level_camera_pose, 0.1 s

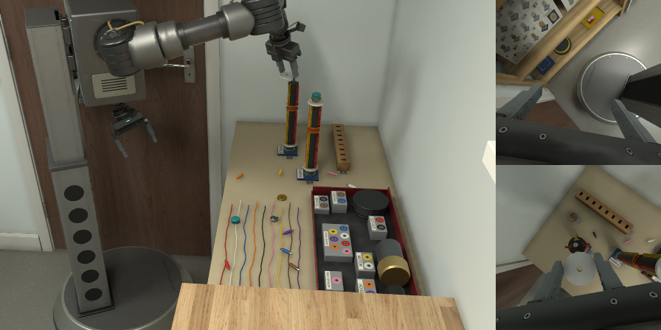R 146 712 1738, 26 93 27, 72 0 -69, 49. L -385 1006 1725, 40 89 -22, -83 25 -50, 110. Base. Camera 1814, 1 53 85, 100 -1 0
R537678685526593527572500431049 L404752681540589478417525450110 B500500500

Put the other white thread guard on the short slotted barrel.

R541679690526593527572500431043
